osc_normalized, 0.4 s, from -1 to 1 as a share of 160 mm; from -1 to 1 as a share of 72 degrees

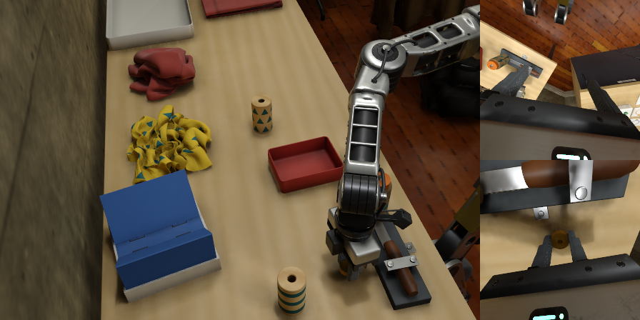R 546 -43 25, 0 0 -100, 18 98 0, 30. L 306 153 352, 0 0 -100, 0 100 0, 110. Base. Camera 917 348 846, -28 -65 -71, -88 46 -7

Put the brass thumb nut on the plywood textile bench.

[0.001, 0.001, -0.051, 0.000, 0.000, 0.000, 0.99, 0.000, 0.000, 0.000, 0.000, 0.000, 0.000, -1.00, 0.000, 0.000, 0.000]
